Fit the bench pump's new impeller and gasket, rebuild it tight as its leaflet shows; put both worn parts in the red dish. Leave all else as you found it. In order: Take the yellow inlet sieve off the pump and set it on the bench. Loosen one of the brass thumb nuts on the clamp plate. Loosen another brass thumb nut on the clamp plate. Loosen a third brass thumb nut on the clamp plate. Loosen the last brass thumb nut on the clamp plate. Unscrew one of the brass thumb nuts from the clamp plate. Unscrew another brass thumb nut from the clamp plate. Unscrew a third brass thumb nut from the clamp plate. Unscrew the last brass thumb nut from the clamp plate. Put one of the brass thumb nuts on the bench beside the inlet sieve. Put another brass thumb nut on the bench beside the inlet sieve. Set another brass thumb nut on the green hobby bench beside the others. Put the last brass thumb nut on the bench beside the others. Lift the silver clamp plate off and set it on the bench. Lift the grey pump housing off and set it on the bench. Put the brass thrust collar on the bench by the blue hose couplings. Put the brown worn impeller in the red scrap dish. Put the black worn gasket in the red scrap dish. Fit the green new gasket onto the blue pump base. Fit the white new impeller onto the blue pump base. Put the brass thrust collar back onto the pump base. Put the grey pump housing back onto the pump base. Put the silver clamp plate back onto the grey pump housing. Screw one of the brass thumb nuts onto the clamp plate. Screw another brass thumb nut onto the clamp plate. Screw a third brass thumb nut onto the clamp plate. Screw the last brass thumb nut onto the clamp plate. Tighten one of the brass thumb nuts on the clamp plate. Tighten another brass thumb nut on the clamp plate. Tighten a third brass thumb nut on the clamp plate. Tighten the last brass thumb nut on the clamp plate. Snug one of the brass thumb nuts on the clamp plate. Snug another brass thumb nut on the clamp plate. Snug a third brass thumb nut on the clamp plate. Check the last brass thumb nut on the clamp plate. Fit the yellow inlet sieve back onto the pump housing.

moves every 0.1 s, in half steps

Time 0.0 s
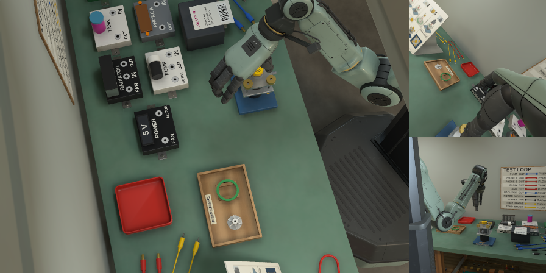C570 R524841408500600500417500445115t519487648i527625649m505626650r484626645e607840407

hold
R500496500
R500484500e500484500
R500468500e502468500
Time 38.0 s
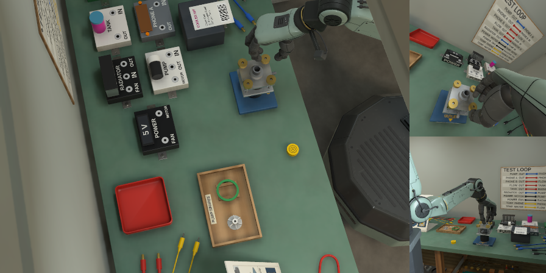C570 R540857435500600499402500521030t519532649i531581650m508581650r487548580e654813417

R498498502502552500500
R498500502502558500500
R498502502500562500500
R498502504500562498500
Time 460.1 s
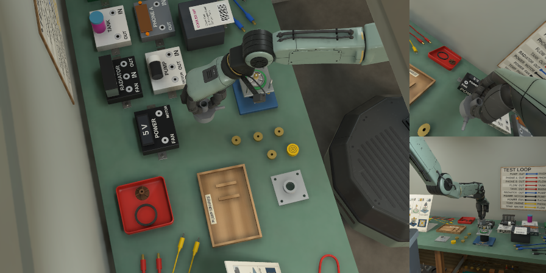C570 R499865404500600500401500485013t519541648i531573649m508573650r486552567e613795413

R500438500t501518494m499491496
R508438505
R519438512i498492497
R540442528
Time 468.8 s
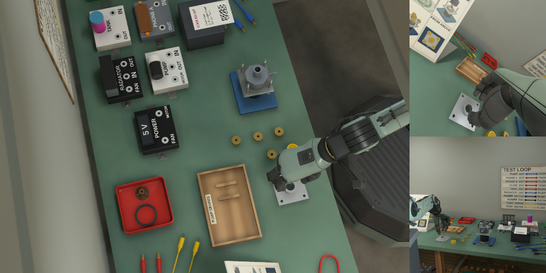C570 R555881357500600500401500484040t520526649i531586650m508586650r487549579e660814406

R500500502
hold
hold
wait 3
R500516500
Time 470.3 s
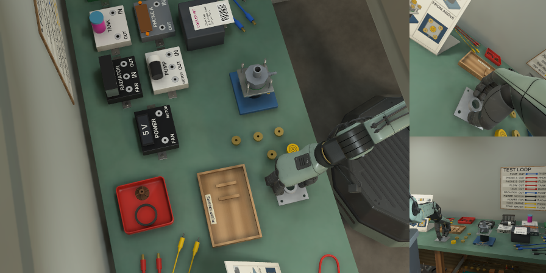C570 R555892357500600500401500484040t520526649i531586650m508586650r487549579e658813405

R500500500500502500500t500502500i500498500m500499500
Rt500505500i500495500m500495500
Ri500495500
Rt500505500i500494500m500495500
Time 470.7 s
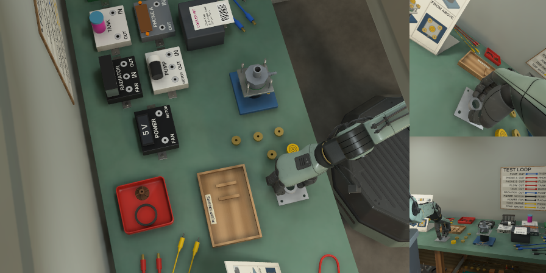C570 R555892357500600500401500485032t520530649i531581650m508581650r487549579e658813405

Rt500504500i500494500m500495500
Rt500499500i500494500
Rt500501500i500498500m501500500
Rt500509498i499496499m500498499r500500499
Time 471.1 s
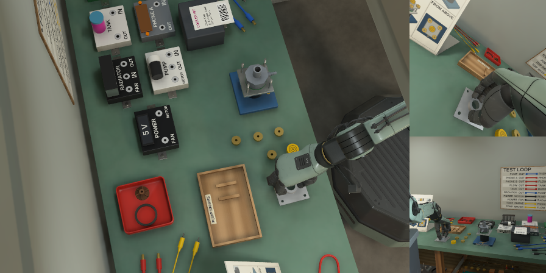C570 R555892357500600500401500485030t520529649i531578651m508579650r487549579e658813405

Rt501518496i499494498m500495498r500500496
Rt502521494i499492497m499492497
Ri499491497r500500496
Rt502520495i498489497m500490497r500500497
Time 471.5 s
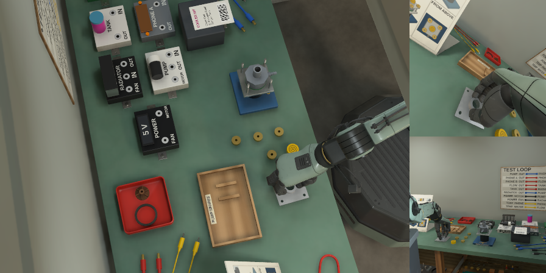C570 R555892357500600500401500485026t520533648i531578650m508579650r487549575e658813405

Rt502519495r500500497
Rr500501497
Rr500501497
hold
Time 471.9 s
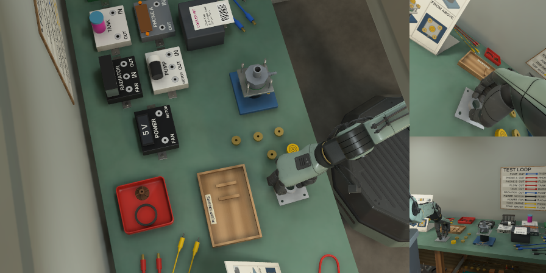C570 R555892357500600500401500485026t519533648i531577650m508578650r487550571e658813405

Ri499490497r500501497
hold
hold
R500498500r500501498
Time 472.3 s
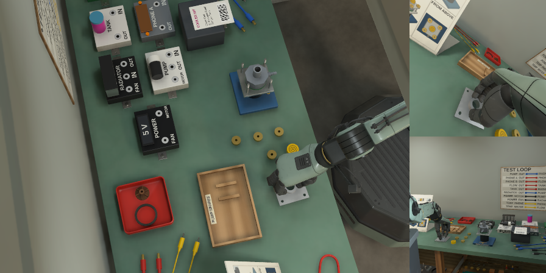C570 R555892357500600500401500485026t520533648i531577650m508578650r487550569e658813405

R500496500
R500494500
R500492500
R500490500
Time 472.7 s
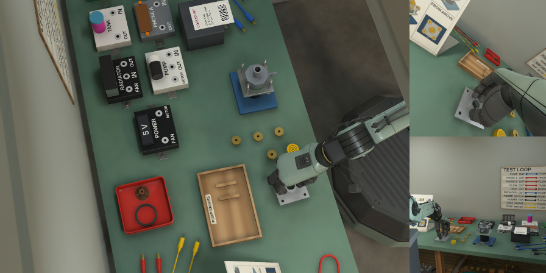C570 R555891357500600500401500485026t520533648i531577650m509579650r487551567e659813405

R500486500
R500480500
R500476500
R502476500
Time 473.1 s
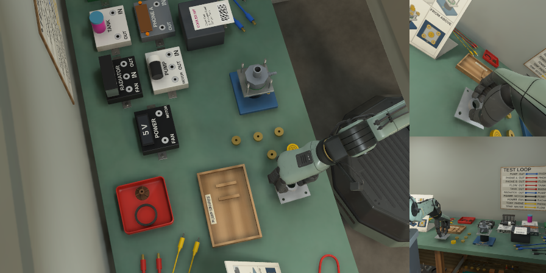C570 R555886357500600500401500485026t520533648i531577650m509579650r487551567e659814405

R500478500
R500488500
R500496500
hold
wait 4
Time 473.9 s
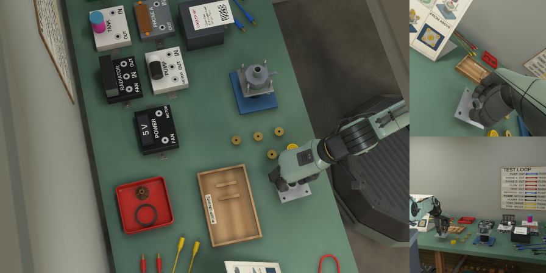C570 R555884357500600500401500485026t520533648i531577650m509579650r487551567e660814406

R497478508
R494454518t503519495m499490496
R489436533500502500500
R485428551
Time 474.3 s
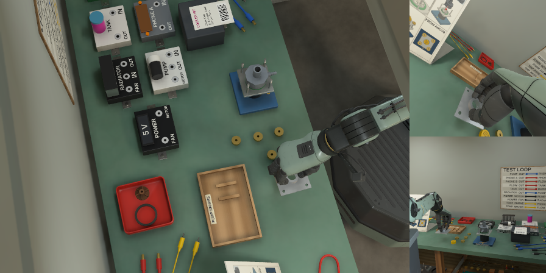C570 R554875361500600500401500486026t520533649i531577650m508578650r487551567e661814407

R480426566500502500500
R477434576
R472442584502502500500
R472450590502504500500
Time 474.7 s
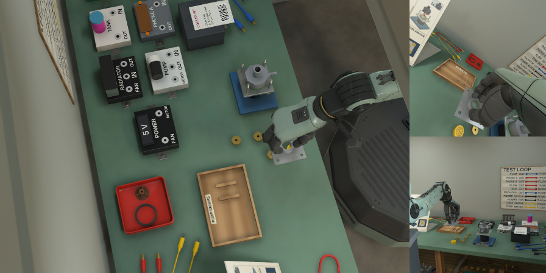C570 R549860378500600500401500487026t520533649i531577650m508578650r487551567e661814409

R471458594
R471464594500502500500
R469468596
R469474598502504500500
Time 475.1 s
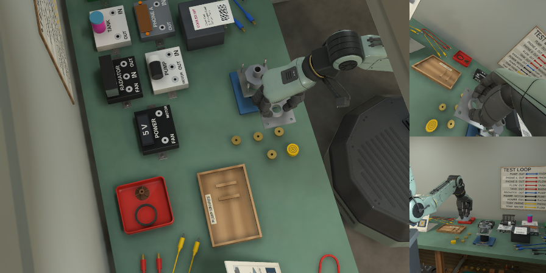C570 R542852399499600499401499489026t520533649i531577650m508578650r487551567e656813412

R469480600
R471488598
R472500592500502500500
R477514580500504500500
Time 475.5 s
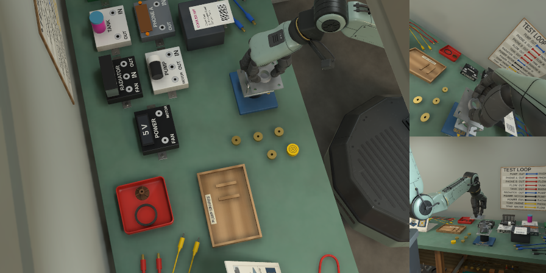C570 R535850421500600499400500490026t520533649i531577650m508578650r487551567e648812417

R485526549
R494528520
R500518504
R500504500502500500500
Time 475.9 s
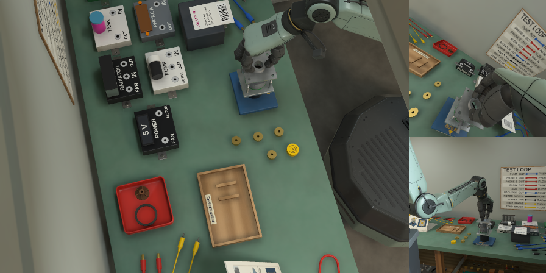C570 R533855428500600499400500492026t520533649i531577650m508578650r487551567e647811419

hold
hold
hold
hold
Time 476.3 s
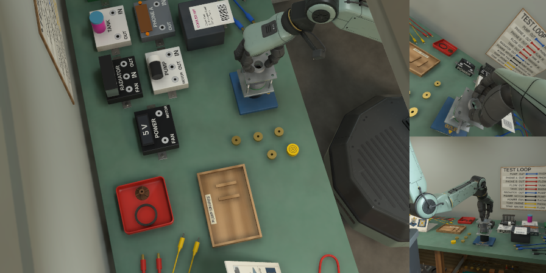C570 R533855428500600500400500491026t520533649i531577650m508578650r487551567e646811419

hold
R500502498500498500500
R500504498
R500504500500498500500
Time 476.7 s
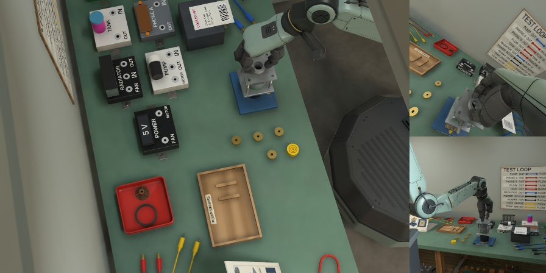C570 R533856428500600500400500490026t520533649i531577650m508578650r487551567e646811419

R500504500
R500504500
R500506500
R500506500
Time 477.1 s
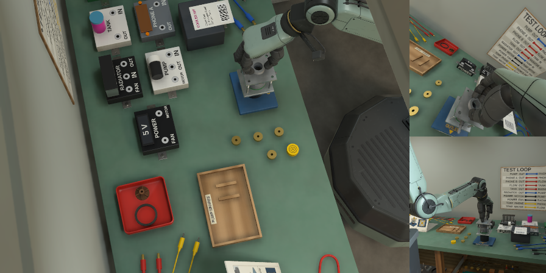C570 R533857428500600500401500490026t520533649i531577650m508578650r487551567e646811419

R500506500
R500506500
R502506500
hold
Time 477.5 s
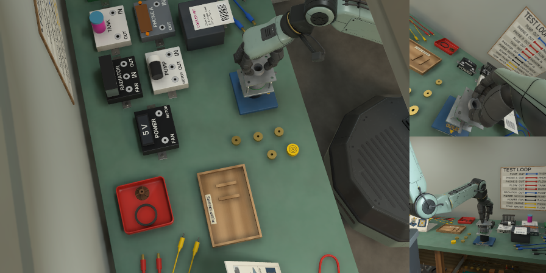C570 R533858428500600500401500490026t520533649i531577650m508578650r487551567e647811419

R500500500
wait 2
R500504500
R500506500
R500506500
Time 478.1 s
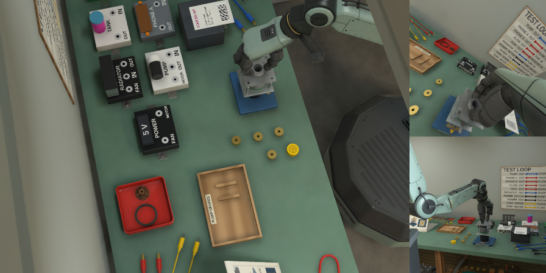C570 R533859428500600500401500490026t520533649i531577650m508578650r487551567e647811419

R500506500
R500506500
R502506500
R502506500t501519495i498489497
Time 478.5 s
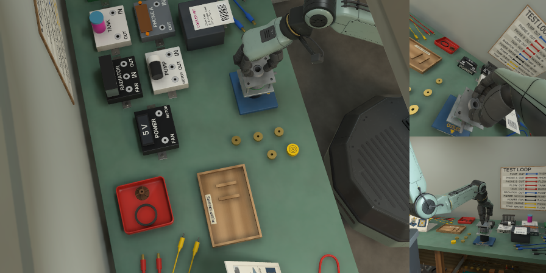C570 R533861428500600500401500490026t520533649i531577650m508578650r487551567e647811419

R500504500
R500502500
hold
hold
hold
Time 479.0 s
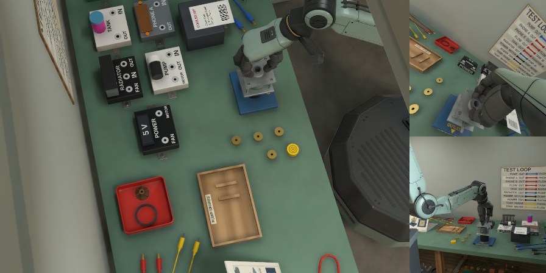C570 R533862428500600500401500490026t520533649i531577650m508578650r487551567e647811419

R500504500
R500508500
R500508500
R500508500
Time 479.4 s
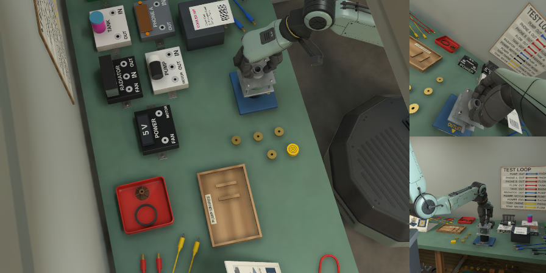C570 R533863428500600500401500490026t520533649i531577650m508578650r487551567e647811419

R500506500
R500504500
hold
hold
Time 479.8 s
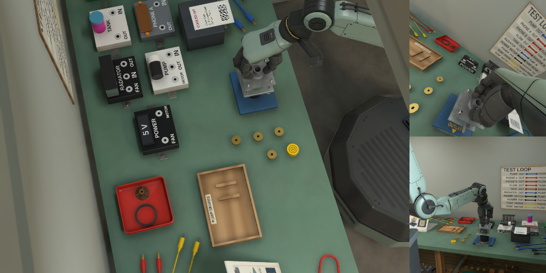C570 R533864428500600500401500490026t520533649i531577650m508578650r487551567e647811419

R500500498t501515497i499492498m500493498
Rt500505499i500497499m500498499
Rt500499500i500501500m500501500
hold
Ri500501500m500501500
Rt500499500i500501500
Rt500497500i500503500m500503500
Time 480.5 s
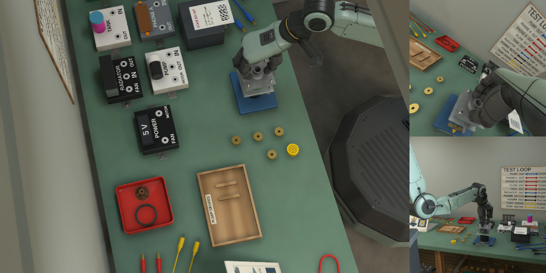C570 R533864428500600500401500490030t519530649i531579650m508580650r487551567e647811418

Rt501496500i500504500m500504500
Rr500500501
Rt500499500i500503500r500498506
Rt500501500
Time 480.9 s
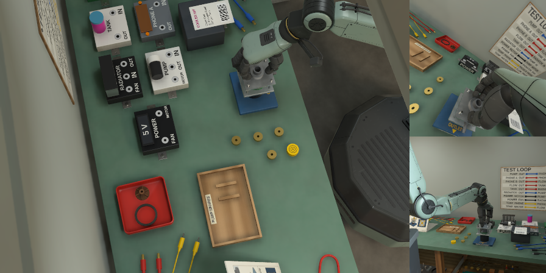C570 R533864428500600500401500490038t520527649i531583650m508584650r487551569e647811419

Rr500499506
Rr500499507
Rr500499506
hold
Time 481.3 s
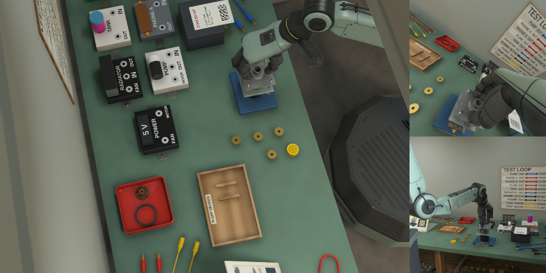C570 R533864428500600500401500490037t520528649i531584650m508584650r487548578e647811419

R500496500r500500502
R500490500
R502482500
R502476500
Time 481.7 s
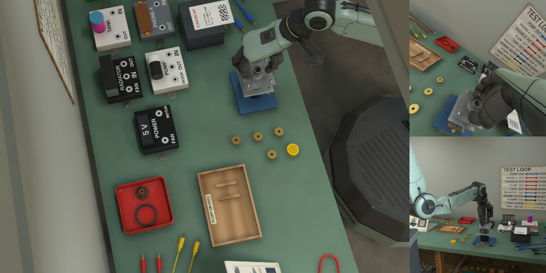C570 R533862428500600500401500490037t520528649i531584650m508584650r487548580e647811418

R500462500
R500456500
R500470500
R500490500
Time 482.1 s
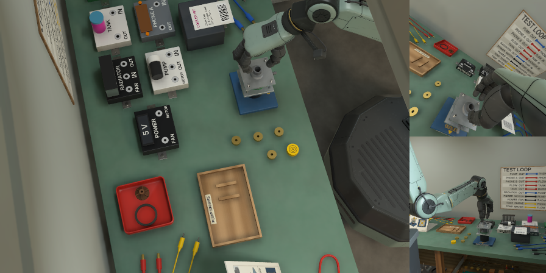C570 R533854428500600500400500490037t520528649i531584650m508584650r487548580e647811419

hold
hold
hold
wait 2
R499484486500502500500t499504500i500497500m500497500
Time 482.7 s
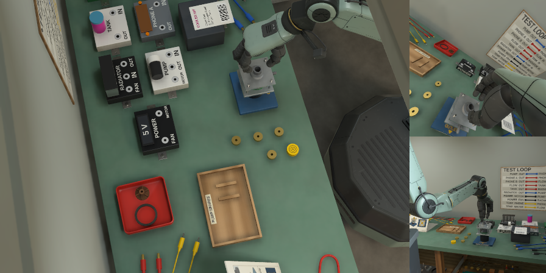C570 R533854428500600500401500490037t520528649i531584650m508584650r487548580e646811419

R501470468500504500500t500505499i499496499m500497499r500500499
R503476440500504500500t500501500i500497500m500499500r500499500
R504494416500506500500t500502500i500498500m500499500r500499500
R505516406500506500500t500508498i500495499m500496499r500500498
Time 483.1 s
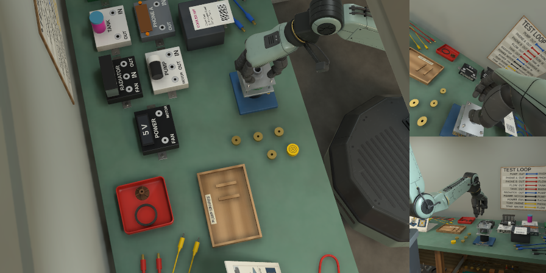C570 R534850415500600500400500494031t520531649i531581650m508582650r487548580e648811415

R503536406500506500500t500501500i500499500m500499500r500501500
R503560418500508500500i500501500
R504574434500508500500
R504582454498506500500r500500501
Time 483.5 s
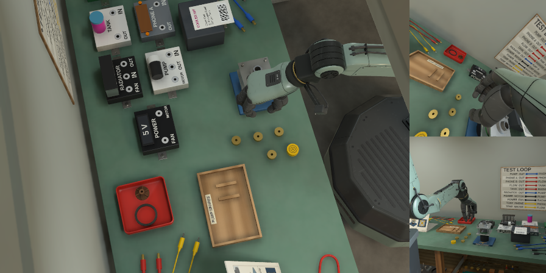C570 R535862397501600501400501500029t520533648i531580650m508581650r487549579e650812410

R501580472498504502500t500499500
R501570486
R500556496500502502500
R500544502
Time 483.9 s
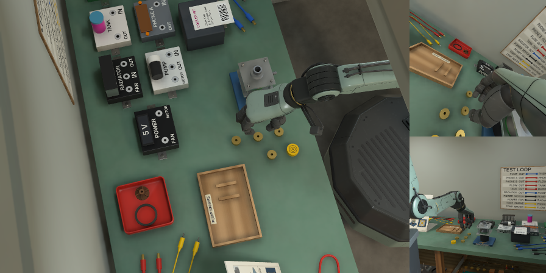C570 R535878393500600500400500502030t519532648i531580650m508581650r487549580e650812409

R500536502
R500520502
R500506500
hold
